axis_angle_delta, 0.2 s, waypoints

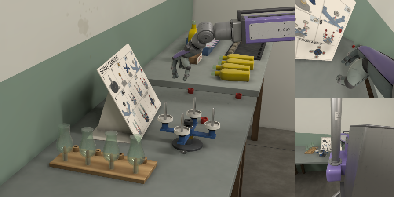R 635 56 146, 0 1 -100, 87 -50 -1, 37, tips 15 21 122, 24 73 123, 6 74 123, -8 31 79, -18 32 70. Base. Camera 207 1932 720, 27 -90 -33, -96 -30 2

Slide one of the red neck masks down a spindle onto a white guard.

position: 0.7 -6.1 -1.0; rotation: -0.71 -0.66 -0.25 0.4; gripper: 3.7; thumb: 0.0 0.0 0.0; index: 0.0 0.0 0.0; middle: 0.0 0.0 0.0; ring: 0.0 0.0 0.0; little: 0.0 0.0 -0.1
